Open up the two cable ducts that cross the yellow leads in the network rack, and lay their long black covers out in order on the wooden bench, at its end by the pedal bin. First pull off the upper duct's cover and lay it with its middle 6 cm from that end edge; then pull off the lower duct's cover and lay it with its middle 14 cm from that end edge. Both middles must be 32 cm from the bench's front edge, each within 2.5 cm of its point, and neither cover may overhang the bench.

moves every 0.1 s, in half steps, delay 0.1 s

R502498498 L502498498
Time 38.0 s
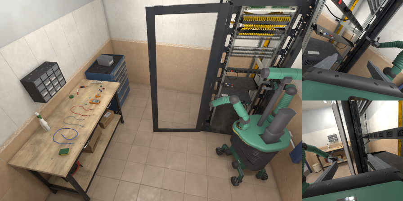C542 R818824670406507532532500595110e842786591 L724859653589507544544463418110e698799580

B499503495
B497512483
B495524467
B493535453
B491543443
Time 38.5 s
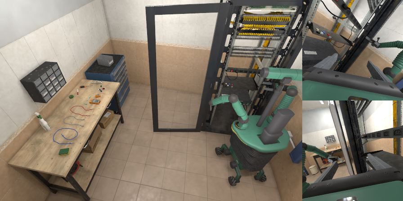C542 R821825666408507539539500592110e838786586 L726859655592508538538463415110e694799583

B490547436
B490548433
B491545436
L504496500 B492540443
B493532454
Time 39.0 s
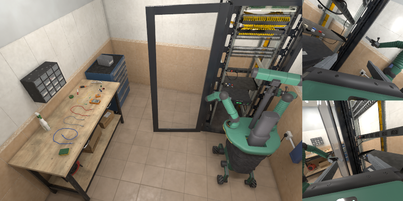C542 R818824647420507560560499580110e818786566 L724859660599507514516463408110e677799597

B495522468
B498511485
hold
hold
hold
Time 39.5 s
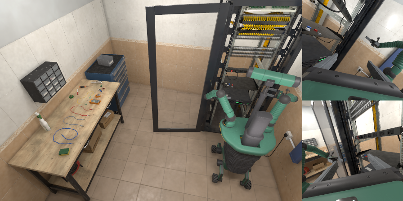C542 R818824642425507566566500575110e810786560 L725859662600507507509463408110e672799604

hold
hold
hold
hold
hold
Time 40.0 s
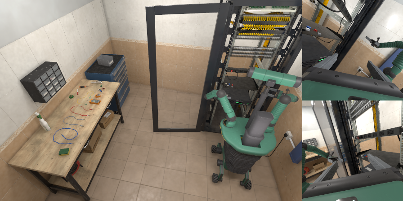C542 R817824642425507566566500575110e809786559 L724859662600507507509463408110e672799605

hold
R501496497 L501494497
R501490497e500492500 L501490497e500494500
R501482497e500484500 L501484497e498486501
R501476497e501478502 L501476497e498480501
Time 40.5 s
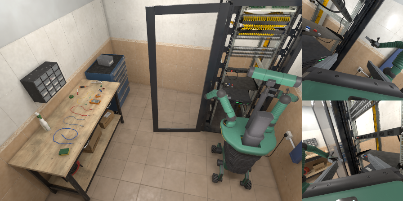C542 R818822642425507566566500575110e809784559 L725857662600507507509463407110e672797604

R501472497e501472502 L501470497e498474501
R501466497e501466502 L499464498e499466503
R501458497e501460502 L499458498e499460503
R501452497e500458500 L502452499e500456500
R501448497e499456498 L502448499e503454498
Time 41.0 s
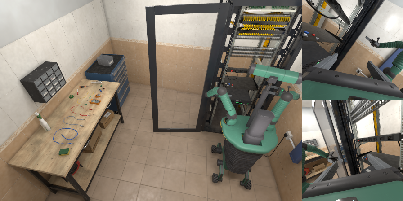C542 R818814642425507566566500575110e809777559 L724849662600507507509463408110e672790605

R501444497e498456497 L501444497e505454497
R501448497e499458498 L501448497e503454498
R501454497e500458500 L501454497e500458500
R501458497e501458502 L501458497e498460501
R501458497e501458502 L501456497e498460501
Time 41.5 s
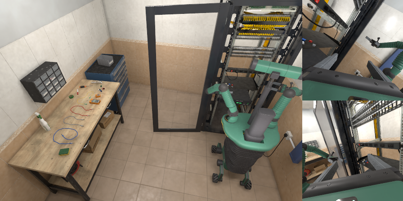C542 R818801642425507566566500575110e808766559 L725836662600507507509463407110e673778604

R501456497e501458502 L501454497e500458500
R501454497e500458500 L501454497e500458500
R501456497e501458502 L501456497e498460501
R499456498e500458500 L501456497e498458501
R501454497e500458500 L499454498e500458500
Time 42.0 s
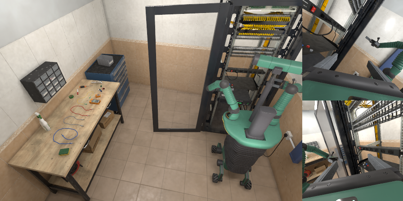C542 R818790642425507566566500575110e808754559 L725825662600507507509463407110e673767604

R501454497e500458500 L499454498e501458502
R501456497e501458502 L501456497e499458503
R501454497e500458500 L501454497e500458500
R501456497e500458500 L501454497e500458500
R501456497e502458499 L501456497e500458500
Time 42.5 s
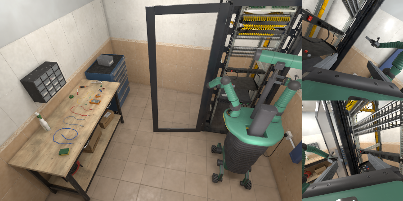C542 R818778642425507566566500575110e808743559 L724813662600507507509463408110e673755604

R501458497e503458501 L501458497e498460501
R501458497e501458502 L501458497e498460501
R501454497e500458500 L502454499e500458500
R501454497e500458500 L501454497e500458500
R501456497e501458502 L501456497e500458500
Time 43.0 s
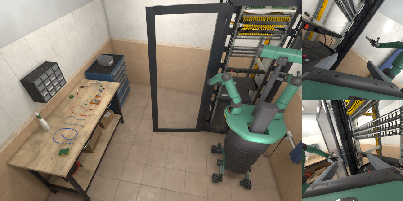C542 R818767642425507566566500575110e808732559 L725802662600507507509463408110e673744604

R501456497e500458500 L501454497e500458500
R501456497e500458500 L501454497e500458500
R501458497e501458502 L501458497e498460501
R501456497e501458502 L501458497e498460501
R501454497e500458500 L501454497e500458500
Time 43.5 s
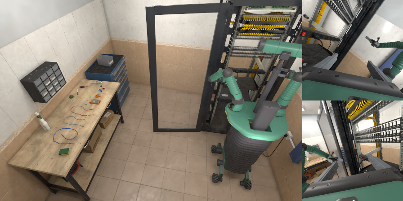C542 R818756642425507566566500575110e808721559 L725791662600507507509463408110e673733604

R500454496e500458500 L501452497e502458499
R500456496e500458500 L501454497e500458500
R501456497e500458500 L501456497e499460503
R501458497e503458501 L499458498e499460503
R501458497e503458501 L501458497e498460501
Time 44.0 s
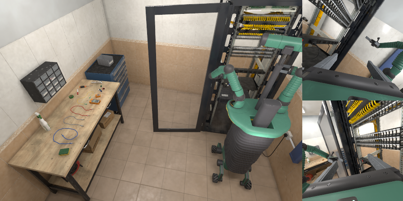C542 R818745642425507566566500575110e808709559 L725780662600507507509463407110e673722604

R501456497e501458502 L501456497e498458501
R501454497e500458500 L501454497e500458500
R502456496e500458500 L501456497e500458500
R501454497e500458500 L501454497e500458500
R501456497e501458502 L501456497e500458500
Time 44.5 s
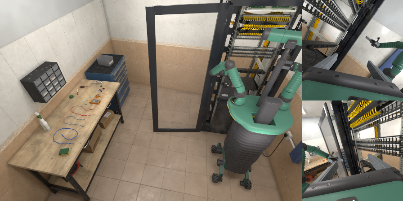C542 R818734642425507566566500575110e808698559 L725769662600507507509463407110e673710604

R501460497e501458502 L501460497e497460502
R500466496e505458504 L501466497e494464506
R500474496e504466502 L501472497e496470505
R501480497e503478501 L501480497e498480501
R501486497e500490500 L501486497e500490500
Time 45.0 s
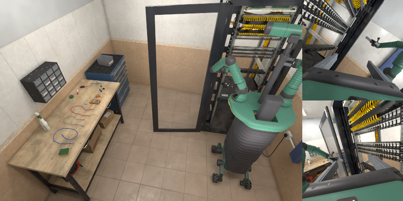C542 R818725642425507566566500575110e809687559 L725760662600507507509463408110e672700605

hold
hold
hold
E509507
E533526
E566553
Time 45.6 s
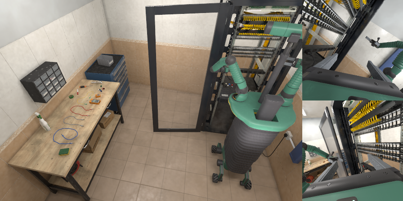C542 R818724642425507566566500575110e809686559 L725759663600507507509463408110e672699605

E598579
E622599
E633607
E629604
E610589
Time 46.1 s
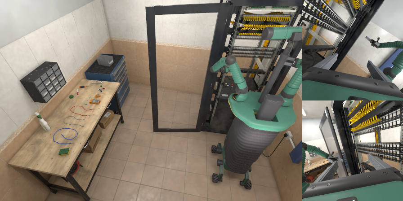C542 R818724642425507566566500575110e809686559 L725759663600507507509463408110e672699605

E579564
hold
hold
hold
hold
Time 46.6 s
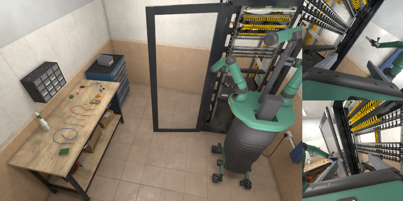C542 R817724642425507566566500575110e809686559 L725759663600507507509463407110e672699605

hold
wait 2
R502504496498500499500 L513504506502502510500
R500510496495498496500 L525512518506502520495
R502514495494498493500 L536518527508504527500
R502518495494498493500 L541522531510504533497
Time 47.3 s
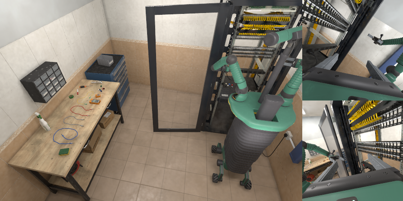C542 R817726642425511565565500576110e809686559 L729762666598519505511468406105e676697605

R502522495492498492500 L547526532511502535500
R501524492491498491500 L549528528508500536496
R502524490491498491500 L552530525507498538500
R502526490491498491500 L553532523508498536497
R501528492491498491500 L555534518508496536500
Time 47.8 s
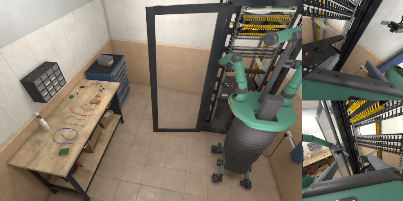C542 R817733641425520563564501577110e809686560 L741770674588546506518479404095e685694605

R501528492490498489500 L554534515510494537496
R502528490490496489500 L554530511512492536500
R502528490491496490500 L553528508514490532495
R504528491491498490500 L550524505517488531500
R505526489490498489500 L547520503519486530496
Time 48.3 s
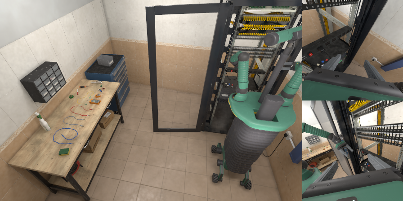C542 R818741639426532559562502578110e810686560 L756779678569570517528496404086e697690601

R503526488490496489500 L545510502524486526500
R503526488491496490500 L541502501527488523496
R503526488491498490500 L539492500529488519500
R505526489491498490500 L537482501532488516495
R505526489491496490500 L532472501534490513500
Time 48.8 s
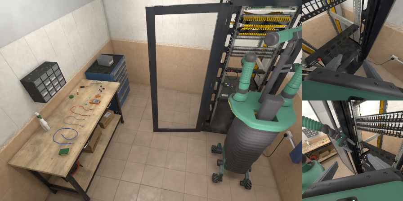C542 R820750637428545553561503579110e810686561 L769780679548575545537528412073e708686588

R505524489491496490500 L530464500535492509496
R505522489491498490500 L527458503533494506500
R505520489491498490500 L523456502531496505500
R505518489494496489500 L523448503531496505495e500498476
R507520488494496489500 L524436504534496502500
